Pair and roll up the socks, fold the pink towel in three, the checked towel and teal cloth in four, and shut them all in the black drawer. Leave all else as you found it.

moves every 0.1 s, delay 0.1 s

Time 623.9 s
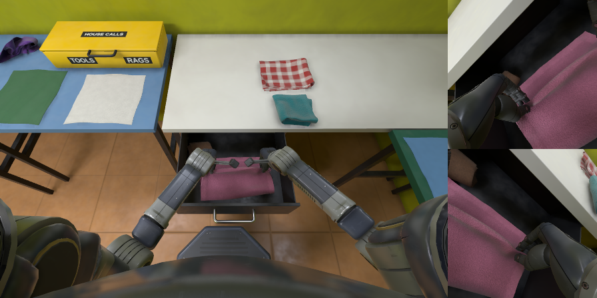C562 R540695330501598481495519598002t516536625i521553626m503552626r487547622l472549609e587623251 L487694329499598481494481402000t516465625i522448626m505450627r487453621l473451610e444632246 E500562

R500490493499500500500 L500490491499500500500
R499492494 L499492492499500500500
R500494495499500500500 L499495494
R500496496 L500497496
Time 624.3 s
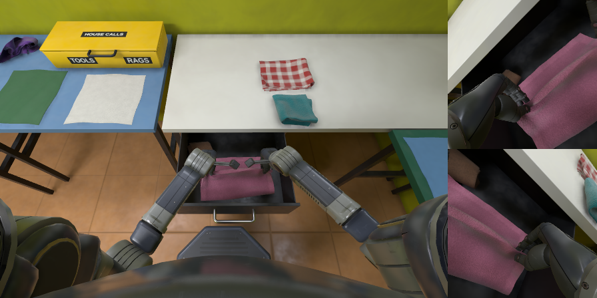C562 R540692328501598480495520598002t516536625i521553626m503552626r487547622l472549609e588622250 L487691326499598480495480402000t516465625i522448626m505450627r487453621l473451610e444632244 E500562

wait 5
R499499499
hold
hold
R499497497 L500497497
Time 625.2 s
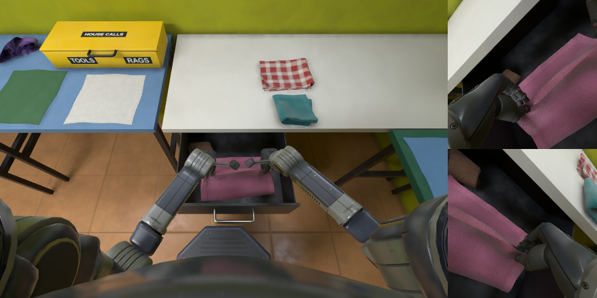C562 R540691327501598479495521598002t516536625i521553626m503552626r487547622l472549609e589622250 L487691326499598480495480402000t516465625i522448626m505450627r487453621l473451610e444632244 E500562

R499495495 L499494495
R500491493501500500500 L499491491501500500500
R500489491 L500488489
R500488490501500500500 L500487488501500500500
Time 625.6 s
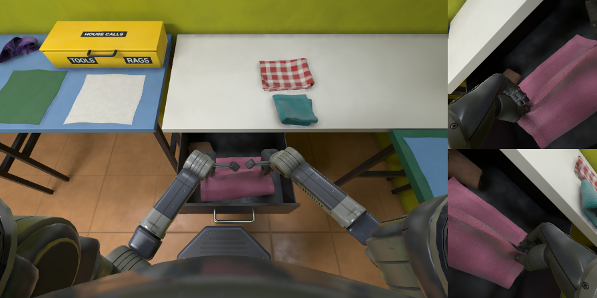C562 R540688324501598480495520598002t516536625i521553626m503552626r487547622l472549609e591621248 L487687322499598481495481402000t516465625i522448626m505450627r487453621l473451610e444632240 E500562

R500488490501500500500 L500487488501500500500
R500488491501500500500 L500487489501500500500
R499488491501500500500 L499486489501500500500
R500488491502500500500 L499486488502500500500
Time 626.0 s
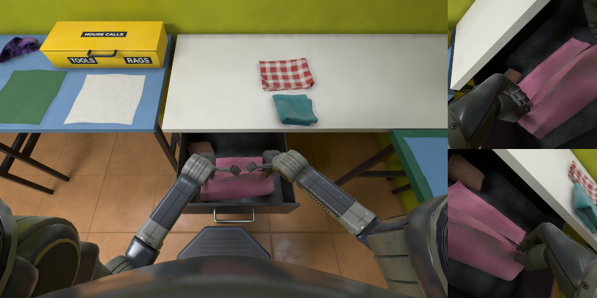C562 R540683321501598482495518598002t516536625i521553626m503552626r487547622l472549609e593620246 L487682318499598482495482402000t516465625i522448626m505450627r487453621l473451610e444632236 E500562

R500488491502500500500 L500486487502500500500
R500489490502500500500 L500486487502500500500e502497484
R500489490502500500500 L499486488503500500500
R499488491503500500500e509494496 L499485489503500500500
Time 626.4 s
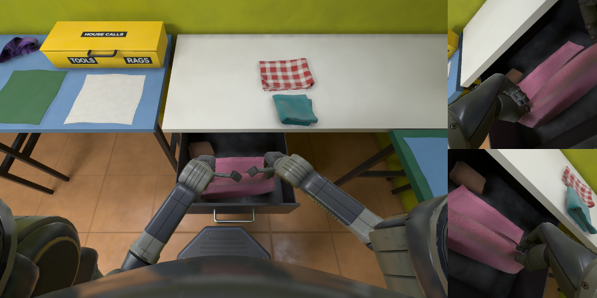C562 R540678317501599485495515599002t516536625i521553626m503552626r487547622l472549609e596617243 L487676313499599485495485401000t516465625i522448626m505450627r487453621l473451610e444630230 E500562

R499488493e510493499 L500485490502500500500
R500489497501500500500e506495501 L500486495
R499489501e502498503 L500487500
R500491506498500500500 L499489506498500500500
